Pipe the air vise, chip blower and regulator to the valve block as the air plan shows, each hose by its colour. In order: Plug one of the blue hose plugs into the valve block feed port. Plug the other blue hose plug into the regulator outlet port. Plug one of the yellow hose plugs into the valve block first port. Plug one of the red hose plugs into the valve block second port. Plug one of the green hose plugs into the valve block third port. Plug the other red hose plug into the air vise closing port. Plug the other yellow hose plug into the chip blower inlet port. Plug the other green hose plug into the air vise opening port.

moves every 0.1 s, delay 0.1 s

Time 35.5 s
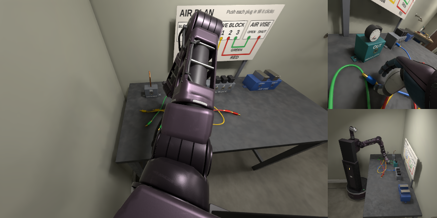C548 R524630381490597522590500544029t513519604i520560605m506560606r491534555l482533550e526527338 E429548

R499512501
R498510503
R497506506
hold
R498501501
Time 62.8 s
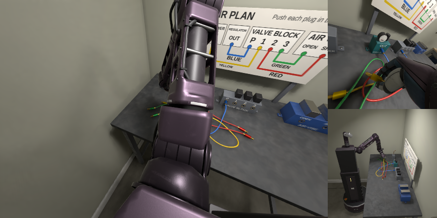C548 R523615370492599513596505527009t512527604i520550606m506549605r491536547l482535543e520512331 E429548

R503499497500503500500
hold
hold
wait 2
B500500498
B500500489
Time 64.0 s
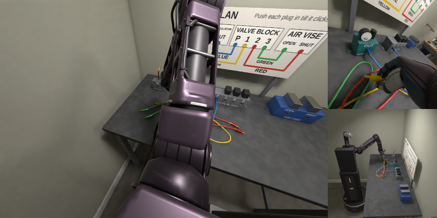C548 R524615369492599513597505523009t512528604i520550606m506548605r491536547l482535543e520511331 E429548

B498501424
B498501424
B498500425
B499500432
B499500440
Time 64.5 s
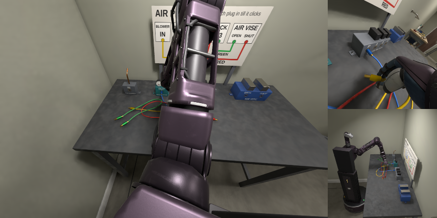C548 R524615369492599513597505523009t513528604i520550606m506547605r491536547l482535543e522511331 E429548

R499500499 B499501453
B499500467
B500500482
Rt500513496
hold
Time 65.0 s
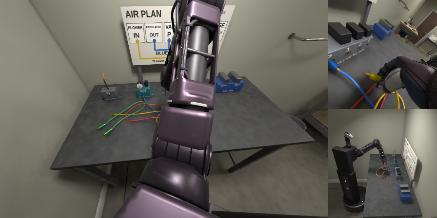C548 R524615369492599513597505523009t514527604i520551606m506547605r491536547l482535543e520512331 E429548

Rt500515495i499492497m499495497
Rt500516495i498491497m499494497
Rt501518493i498490496m499493496
Rt501518494
hold
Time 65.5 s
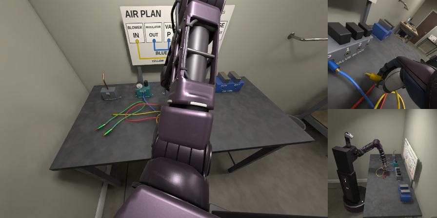C548 R524615369492599513597505523008t514528604i520551606m505546604r491536547l482535543e520512331 E429548

hold
hold
R500500498
R503502494500504501500
R506505490499508503500
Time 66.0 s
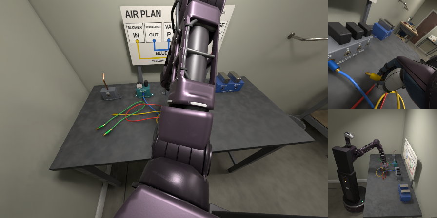C548 R524616369492599513597505523008t514528604i520551605m505546604r491536547l482535543e520512331 E429548

R508511491499511504500
R509516496499512504500
R505517509500508503500
R499515522500503501500
R496510526
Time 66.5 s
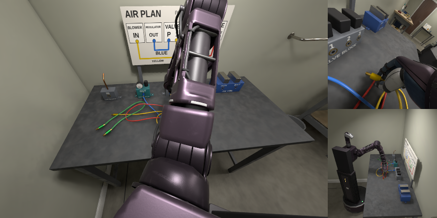C548 R528622369488598514599511506008t514528604i520551605m505546604r491536547l482535543e523518335 E429548

R497504523
R498500513
hold
hold
R500499499
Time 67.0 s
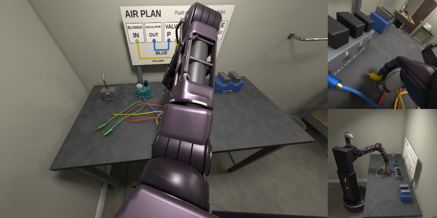C548 R527624377489598513599511506008t514528604i520551605m505546604r491536547l482535543e524522337 E429548

hold
hold
hold
R499499503504500500500
R499500506507500500500
R499500508509499500500
